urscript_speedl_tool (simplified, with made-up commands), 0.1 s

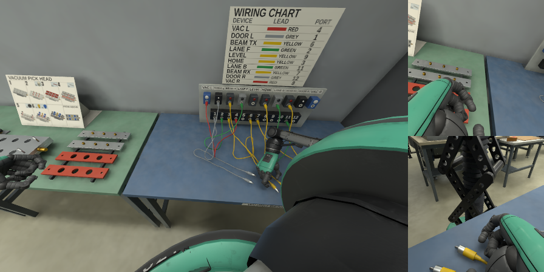R 313 579 272, 32 83 -46, -82 -1 -57, 27, tips 16 18 108, 16 75 108, 6 44 74, -10 41 66, -22 39 60. L -477 372 202, 75 65 15, 24 -5 -97, 11, tips 18 -28 106, 17 -65 108, 6 -43 74, -10 -40 66, -21 -39 60. Base. Head -28 45. Camera 596, 1 72 70, 100 -1 0

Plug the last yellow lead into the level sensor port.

right: speedl(in_tool([0.000, 0.000, 0.000, 0.00, 0.00, 0.00]), a=5)
right: rq_move(215)
right: set_thumb([0.003, 0.036, 0.001])
right: set_index([-0.008, 0.021, 0.003])
right: set_middle([0.000, 0.000, 0.000])
right: set_ring([0.000, 0.000, 0.000])
right: set_little([0.000, 0.000, 0.000])
left: speedl(in_tool([0.000, 0.000, 0.000, 0.00, 0.00, 0.00]), a=5)
left: rq_move(223)
left: set_thumb([0.000, 0.000, 0.000])
left: set_index([0.000, 0.000, 0.000])
left: set_middle([0.000, 0.000, 0.000])
left: set_ring([0.000, 0.000, 0.000])
left: set_little([0.000, 0.000, 0.000])
set_base([0.000, 0.000, 0.00])
set_head([0.00, 0.00])
